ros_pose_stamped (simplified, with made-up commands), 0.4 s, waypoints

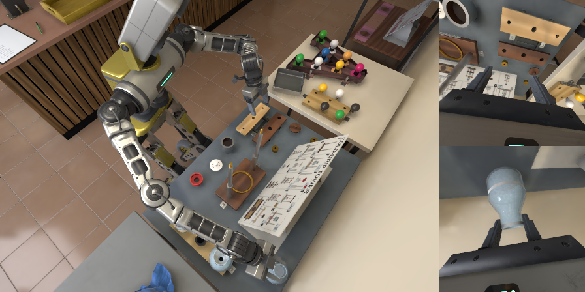R 736 -382 819, 77 2 -64, -3 100 0, 43. L 438 160 923, 33 -8 -94, 23 97 0, 80. Base. Camera 586 -487 1729, -23 43 -87, 90 44 -2
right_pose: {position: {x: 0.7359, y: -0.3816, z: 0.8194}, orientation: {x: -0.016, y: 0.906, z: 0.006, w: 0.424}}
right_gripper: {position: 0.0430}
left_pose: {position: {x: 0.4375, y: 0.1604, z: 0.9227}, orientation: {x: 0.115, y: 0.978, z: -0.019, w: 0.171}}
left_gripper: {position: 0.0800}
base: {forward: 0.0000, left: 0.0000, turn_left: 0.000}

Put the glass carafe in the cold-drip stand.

right_pose: {position: {x: 0.7367, y: -0.3820, z: 0.8304}, orientation: {x: -0.015, y: 0.906, z: 0.006, w: 0.424}}
right_gripper: {position: 0.0330}
left_pose: {position: {x: 0.4374, y: 0.1607, z: 0.9228}, orientation: {x: 0.115, y: 0.978, z: -0.019, w: 0.171}}
